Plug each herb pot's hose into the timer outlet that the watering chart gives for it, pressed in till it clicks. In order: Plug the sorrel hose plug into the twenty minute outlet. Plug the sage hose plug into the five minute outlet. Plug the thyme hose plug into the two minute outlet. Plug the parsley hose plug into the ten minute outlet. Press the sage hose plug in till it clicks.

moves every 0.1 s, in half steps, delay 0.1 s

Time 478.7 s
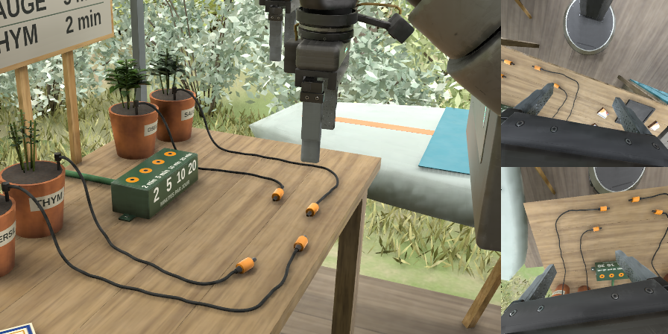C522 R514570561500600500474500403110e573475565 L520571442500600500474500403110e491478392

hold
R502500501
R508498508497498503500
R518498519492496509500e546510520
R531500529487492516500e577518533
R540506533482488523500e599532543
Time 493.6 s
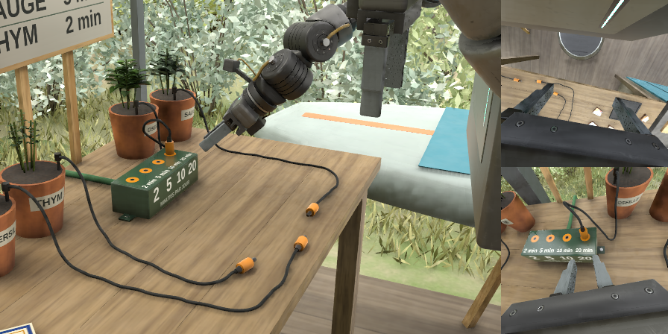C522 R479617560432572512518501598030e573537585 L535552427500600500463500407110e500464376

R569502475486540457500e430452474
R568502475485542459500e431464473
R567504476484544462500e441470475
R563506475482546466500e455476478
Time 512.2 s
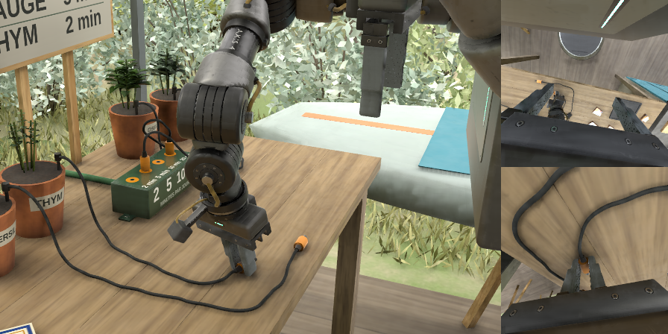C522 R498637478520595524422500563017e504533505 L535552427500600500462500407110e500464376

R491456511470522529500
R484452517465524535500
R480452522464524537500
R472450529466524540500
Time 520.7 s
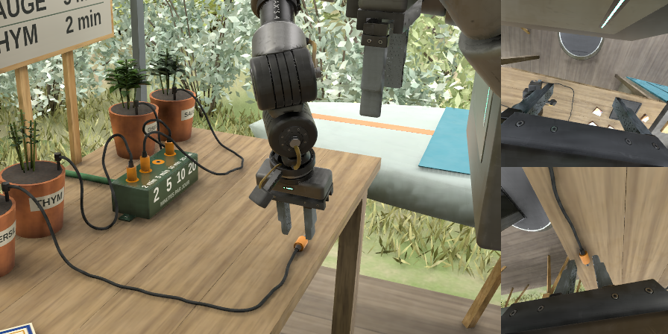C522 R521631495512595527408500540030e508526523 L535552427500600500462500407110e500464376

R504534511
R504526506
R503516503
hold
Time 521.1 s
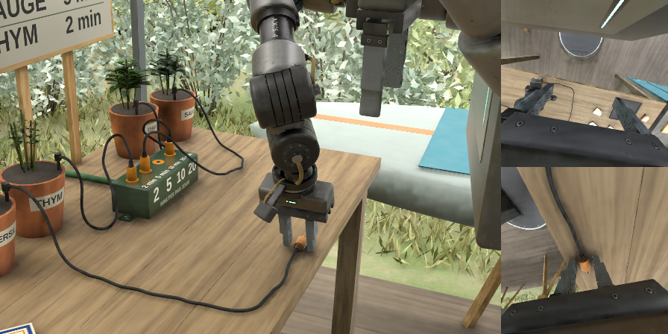C522 R521637497512595527407500537030e508532523 L535552427500600500463500407110e500464376

hold
R500500500
R500500500500500500470
hold
hold
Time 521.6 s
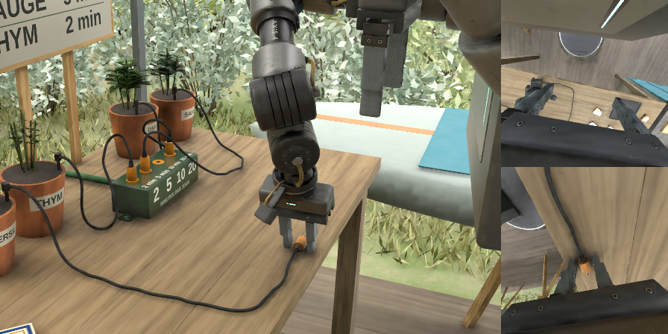C522 R521638497511596527407500537025e508533524 L535552427500600500463500407110e500464376

hold
hold
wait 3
R497484503495504502500
R493468506489512506500
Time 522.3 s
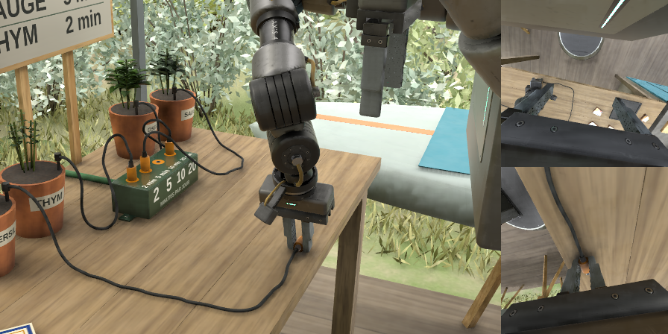C522 R521638497511596527407500537016e508533524 L535552427500600500462500407110e500464376

R486460512479522513500
R483462514471532518500
R478464521465538522500
R471464527464538524500
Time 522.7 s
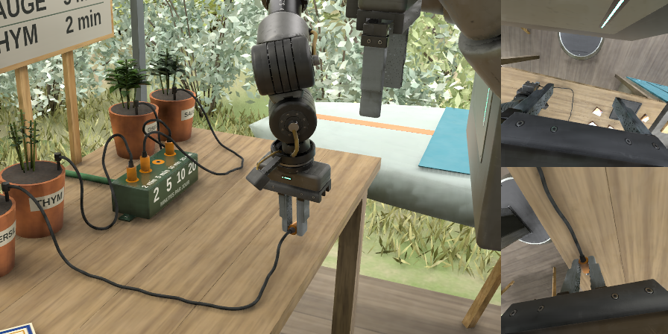C522 R518630499506599511415499552016e514527538 L535552427500600500462500407110e500464376

R464464533467538527500
R458464536468538530500
R451464542469538532500
R447466547472536534500e613510586
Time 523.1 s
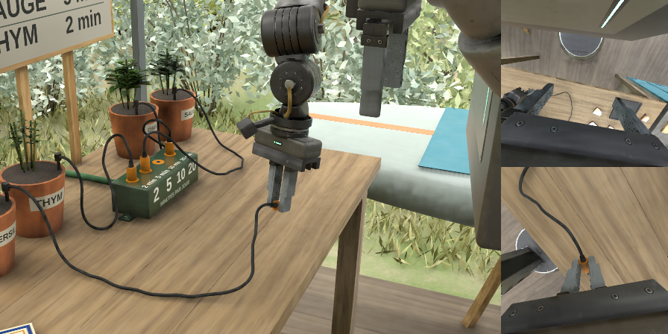C522 R511623505487598488432500573016e533525563 L535552427500600500462500407110e500464376

R438468554475536537500
R433468560477536538500
R426468566478536541500
R422468571480536541500
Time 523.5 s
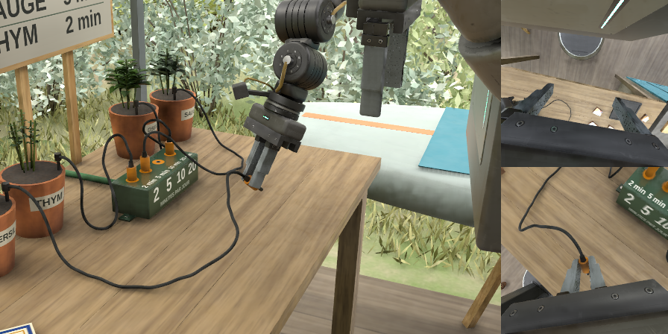C522 R498616516460589478452500588016e555529578 L535552427500600500463500407110e500464375

R417472577484536543500e576536531
R413474580486536542500e556536516
R411478579490536544500e535538509
R411480579492538544500
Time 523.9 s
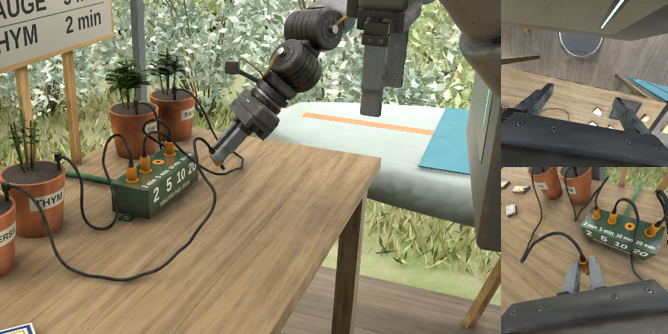C522 R481611531432571482475500597016e570536585 L535552427500600500463500407110e500464375

R412486578496540544500
R416490573499540543500
R425496563502540540500
R435502555504540537500
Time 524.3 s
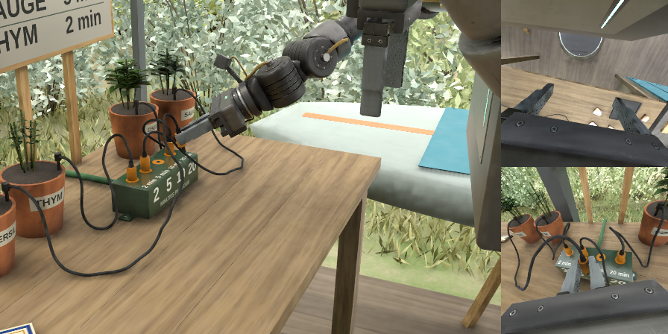C522 R464608547412548502502500600016e571545584 L535552427500600500462500407110e500464375

R449508537503534528500e451556472
R464514524502526520500e453544473
R478512510502516512500e469530480
Re483518488
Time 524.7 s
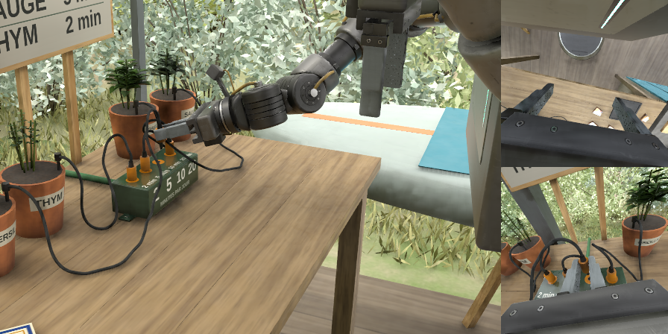C522 R455609554408532522523500597016e563555580 L535552427500600500462500407110e500464375

R494504498
hold
R499504497
hold
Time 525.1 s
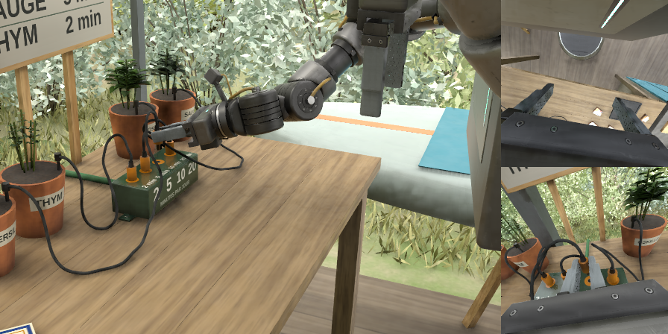C522 R454610554408531523525500597016e561557578 L535552427500600500462500407110e500464375

hold
hold
R498516499
R498530499
R500532500
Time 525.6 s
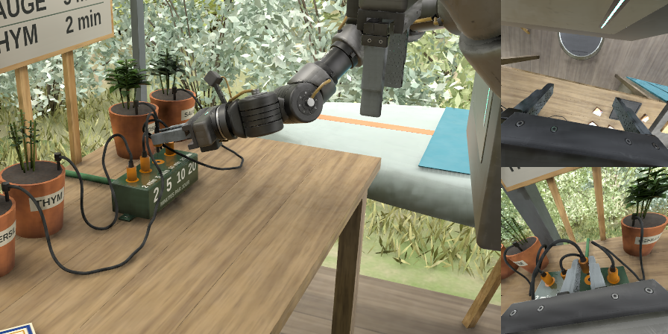C522 R454612554408531523524500597016e561558578 L535552427500600500462500407110e500464375

R500524500
R501520498
R500520500
R502526501
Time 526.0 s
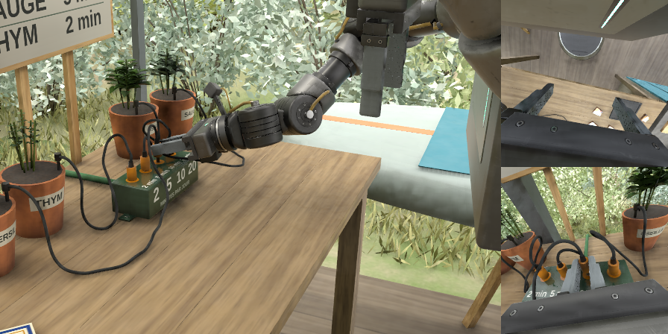C522 R454617554408531523524500597016e560561576 L535552427500600500463500407110e500464375

R501536498
R501544498
R501546498
R500546500
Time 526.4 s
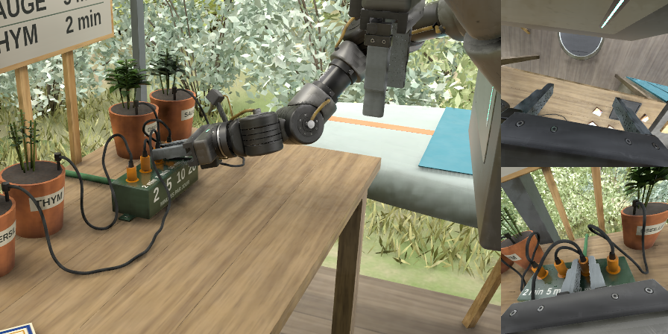C522 R454620554407528524525501597017e559564575 L536552427500600500462500407110e500464376

R500536500
R500526500
R500514500
R500506500
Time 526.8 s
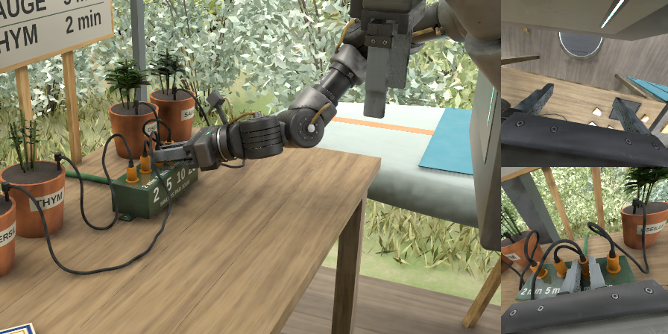C522 R454620554407527524525500597016e558566574 L536552426500600500462500407110e500464376

R501500498
R501498498
hold
hold
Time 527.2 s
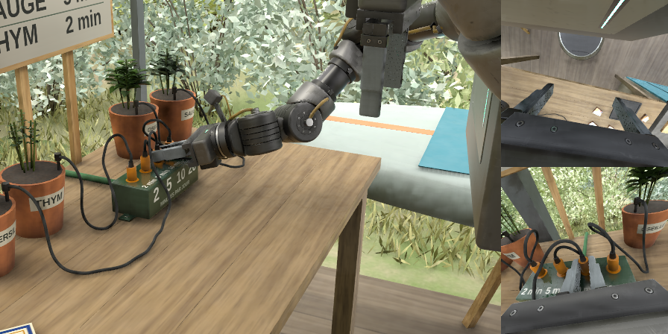C522 R454620554408530523525500597016e559564575 L535552427500600500463500407110e500464375

R501502498
R501504498501500498514
R501506498
hold
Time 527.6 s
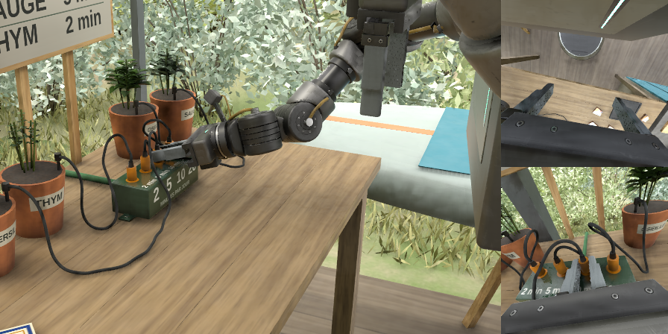C522 R454620554408531523524500597025e559564575 L535552427500600500463500407110e500464375

hold
R504502502498500499500
R519492497e509488508
R540482489498498499500e522482516
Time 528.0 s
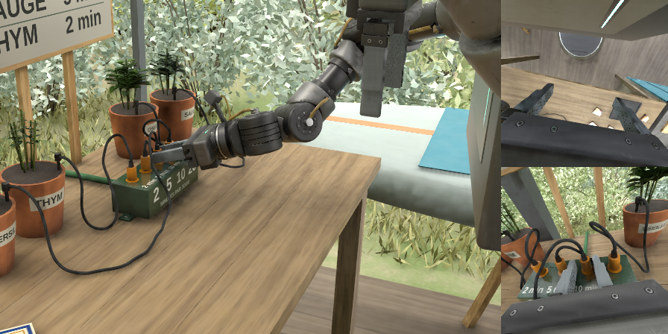C522 R454620554408531523524500597030e559564575 L535552427500600500463500407110e500464375

R563468475501490498500
R578456462500480496520
R579448453500472496500
R572442450500468496500
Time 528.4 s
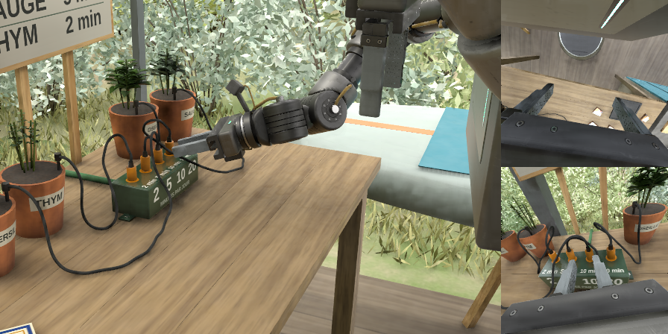C522 R467614548407533515516500599030e567559580 L535552427500600500462500407110e500464376

R552446459500470496500
R534456471499476497500
R517472486499486497500
R507486494
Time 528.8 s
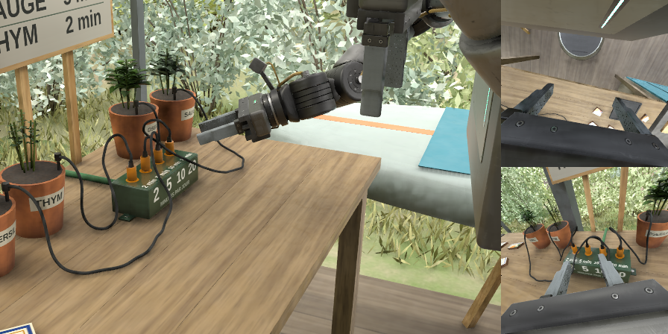C522 R477604541406535498498500600050e579550586 L535552427500600500463500407110e500464375

hold
hold
hold
R496512500499504502477
R491526501499510506500
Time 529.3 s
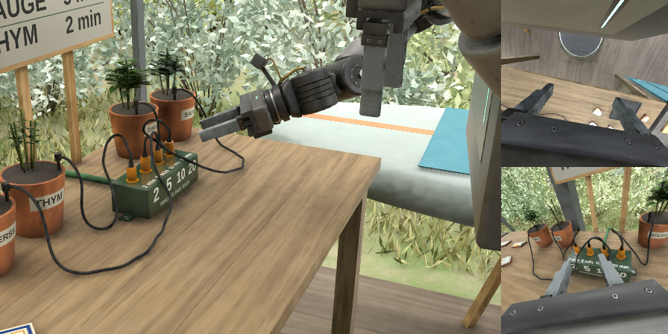C522 R477603541407536497497500600050e581549586 L535552427500600500463500407110e500464375

R478542499501518509500e450554479
R468550499502522512500e435568468
R455550498502524512500
R448544499502524512500
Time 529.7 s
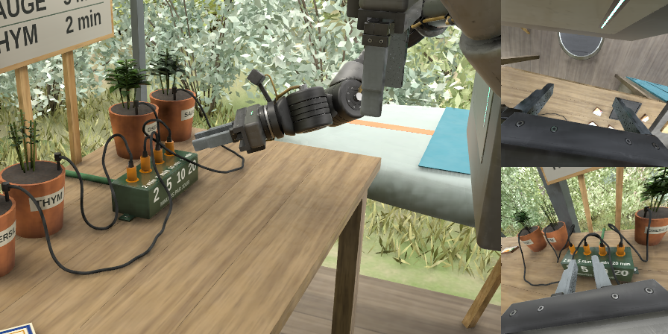C522 R473610541405531506507500600027e573558582 L535552427500600500462500407110e500464375

R438536502501516507500
R435526505
R433516508
R435512509
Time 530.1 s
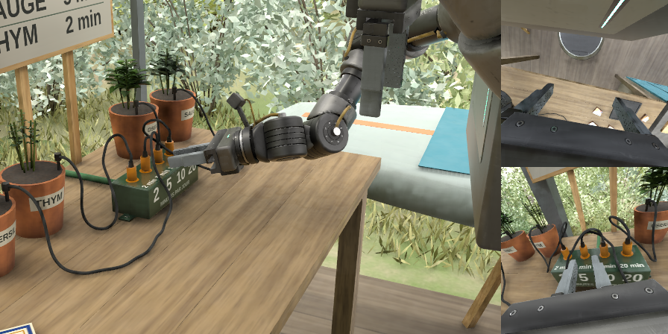C522 R462617541405526517517500599027e561568575 L535552427500600500462500407110e500464376

R447506508
R461502505
R479500504
R490500502
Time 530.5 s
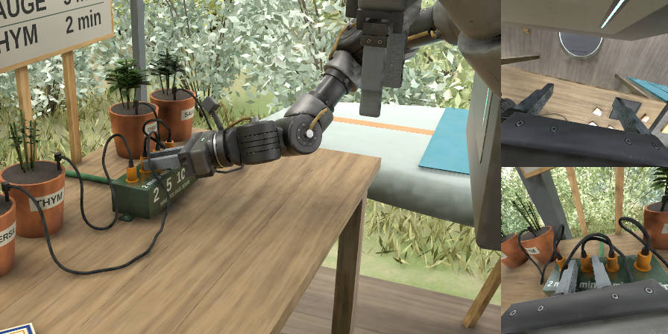C522 R451619543405526517517500598027e555568571 L535552427500600500462500407110e500464376

hold
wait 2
R500500500500500500473
Re496494500
hold
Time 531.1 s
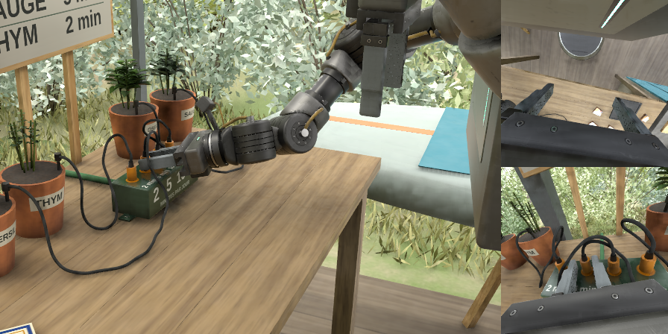C522 R449619543405526517517500598027e555568571 L535552427500600500462500407110e500464376

hold
hold
hold
R501504498
R501512498
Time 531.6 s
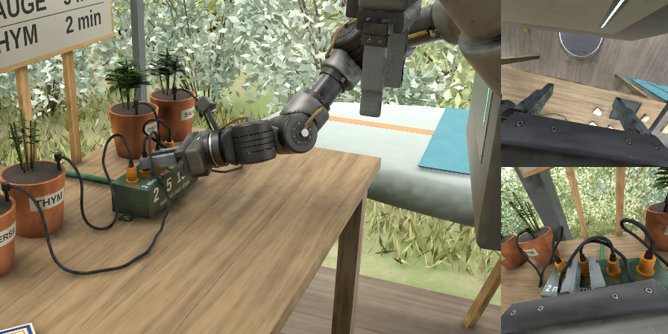C522 R449619543405526517517500598017e554567571 L535552427500600500462500407110e500464376

R501524498
R501536498
R500538500
R500538500
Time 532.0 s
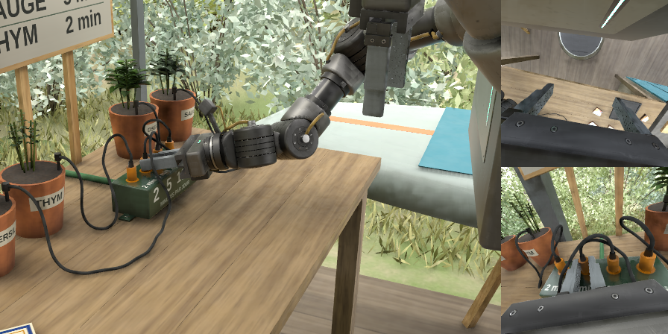C522 R449620543404523517518500598017e554569570 L536552427500600500462500407110e500464376

R500530500
R499516497
R499506497
R499498497
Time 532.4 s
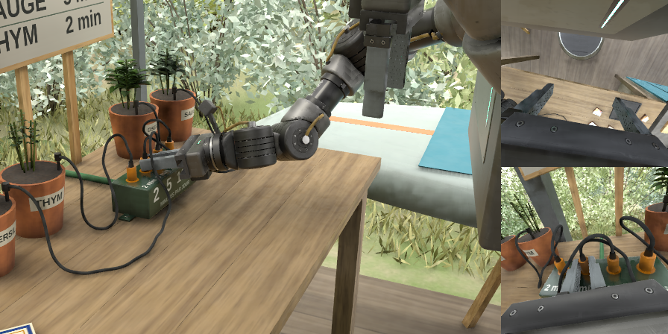C522 R449620543404524517518500598017e554569570 L536552427500600500462500407110e500464376

R501494498
hold
hold
hold
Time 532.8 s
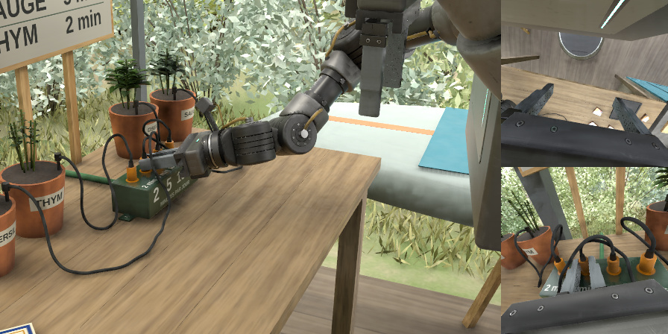C522 R449620543405526517517500598017e554568571 L535552427500600500463500407110e500464375

R501500498
R501504498499500502512
hold
hold
R500502500
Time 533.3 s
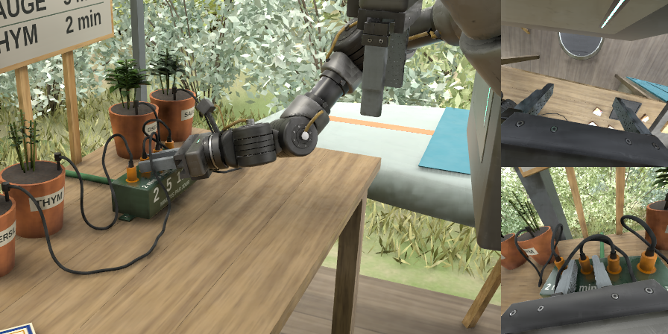C522 R449620543405525517517500598029e554568571 L535552427500600500463500407110e500464375

R503502499
R517498496
R535494493
R560488491
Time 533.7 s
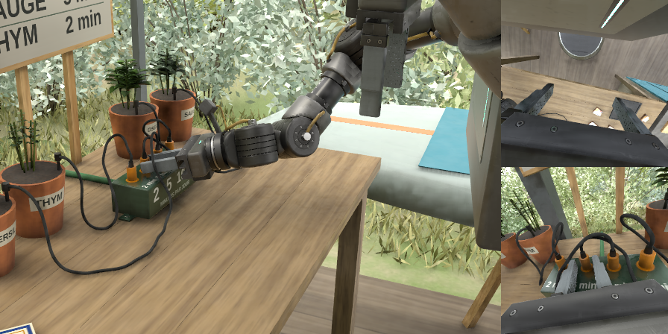C522 R451620542405526517517500598029e555569571 L535552427500600500463500407110e500464375

R576482489e540492524
R584472493501496498500
R579460495500490496522
R565446500499480491500
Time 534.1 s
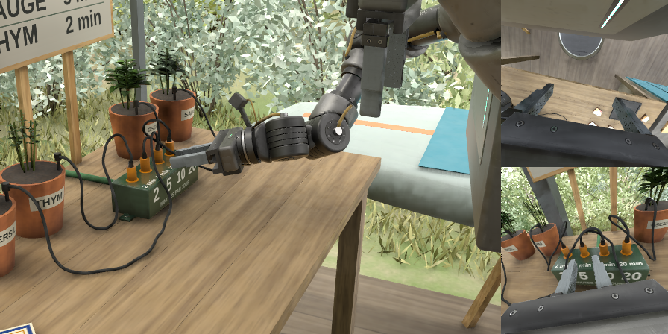C522 R466616541405527515516500599029e563567576 L535552427500600500463500407110e500464375

R552442501498474488500
R537446501498474488500
R525456498499480491500
R513474499499488493500
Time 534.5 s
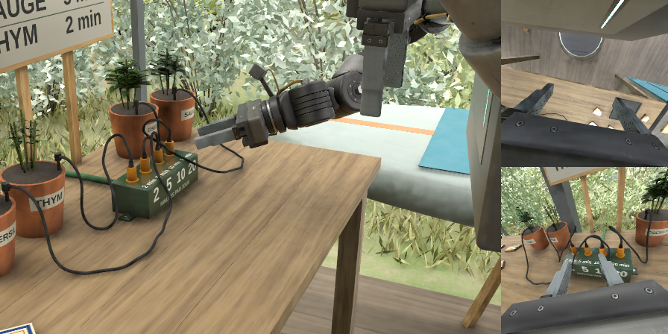C522 R476605541406533500500500600051e577553584 L535552427500600500463500407110e500464375

R504488500500494496500
R500496500
hold
hold
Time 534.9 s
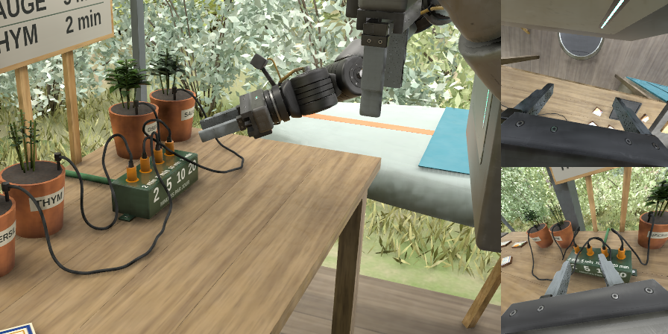C522 R477603541407536497496500600051e581549586 L535552427500600500463500407110e500464375

hold
hold
hold
hold
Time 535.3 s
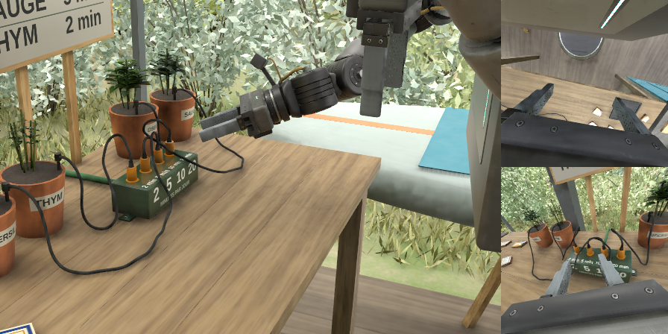C522 R477603541407536497496500600051e581549586 L535552427500600500462500407110e500464375

hold
hold
hold
hold
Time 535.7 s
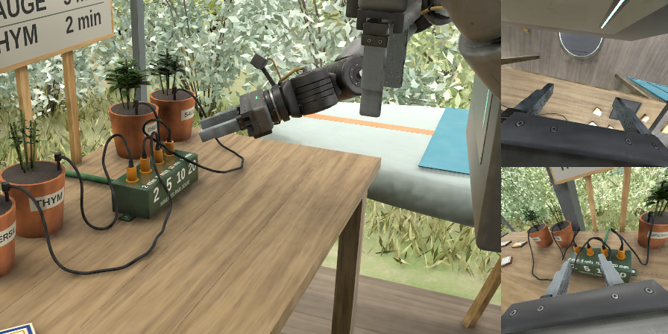C522 R477603541407536497496500600051e581549586 L535552427500600500462500407110e500464375

done
